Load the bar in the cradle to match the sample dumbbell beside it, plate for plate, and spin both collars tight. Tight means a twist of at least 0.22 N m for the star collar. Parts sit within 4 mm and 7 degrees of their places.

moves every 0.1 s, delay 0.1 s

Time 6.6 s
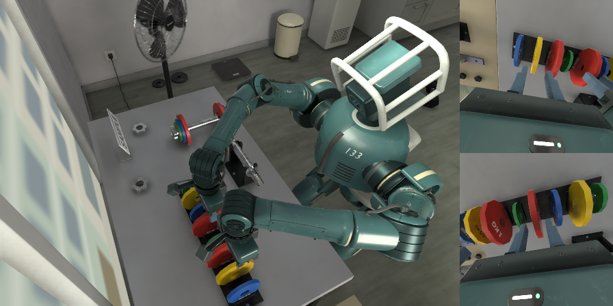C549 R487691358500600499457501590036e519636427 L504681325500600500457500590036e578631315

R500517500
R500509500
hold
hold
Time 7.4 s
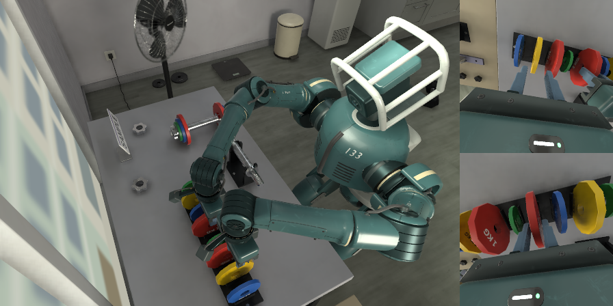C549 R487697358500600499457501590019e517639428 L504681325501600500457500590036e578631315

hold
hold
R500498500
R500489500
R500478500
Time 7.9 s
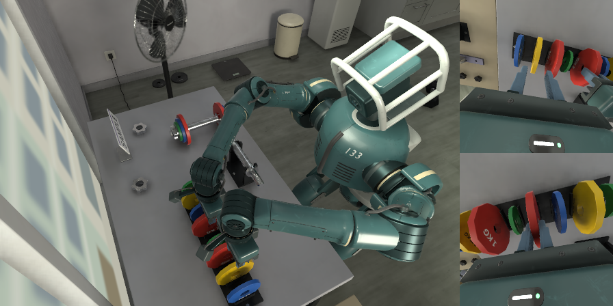C549 R487697358500600499457501590013e517639428 L504681325501600500457500590036e578631315

R501463501
R502452504 L500499502
R504449512 L496501510
R505451522 L491504520
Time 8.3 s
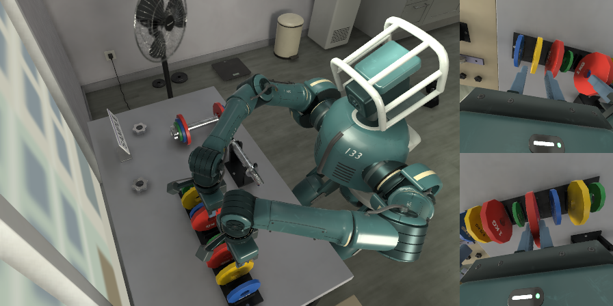C549 R487686359501600499457501590013e519636427 L504681325501600500457500590036e578631315

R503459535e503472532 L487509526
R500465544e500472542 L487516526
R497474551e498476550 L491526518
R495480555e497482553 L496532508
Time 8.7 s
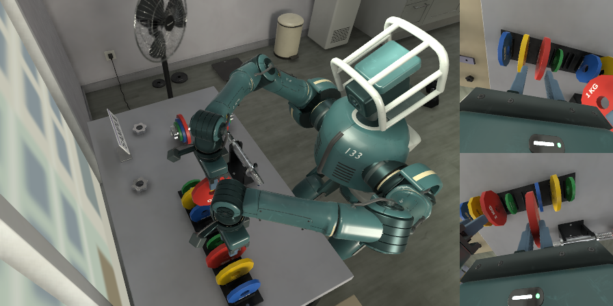C549 R488669371500600499457501590013e520625440 L499685334501600500457500590036e573632320

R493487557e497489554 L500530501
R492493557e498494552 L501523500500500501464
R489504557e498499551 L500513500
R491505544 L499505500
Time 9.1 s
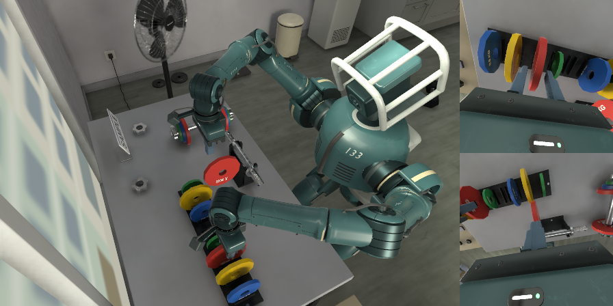C549 R486663395500600499457501590000e520619462 L499696336500600500457500590035e571635318

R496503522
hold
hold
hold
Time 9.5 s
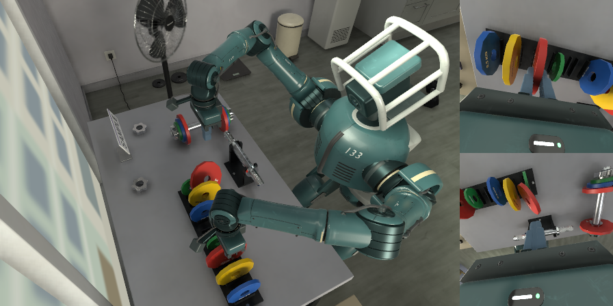C549 R484664406500600499457501590000e520620473 L498698336500600500457500590013e571636318

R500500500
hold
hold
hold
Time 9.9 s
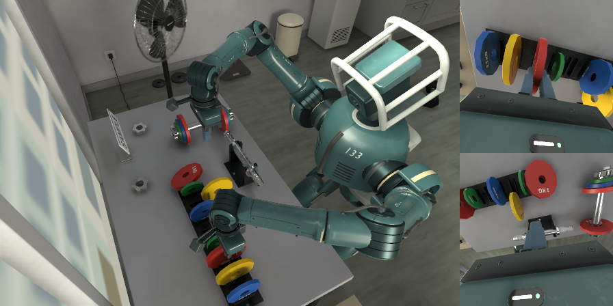C549 R484664406500600499457501590000e519620472 L498698336500600500457500590013e571636318

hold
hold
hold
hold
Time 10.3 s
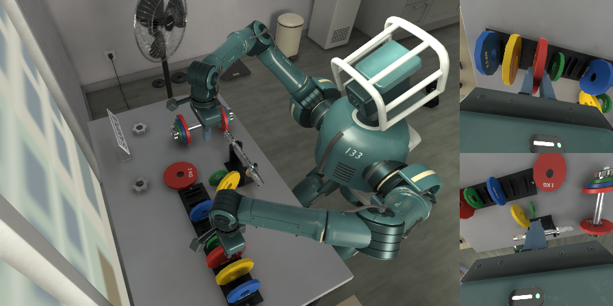C549 R484664406500600499457501590000e519620472 L498698336500600500457500590013e571636318

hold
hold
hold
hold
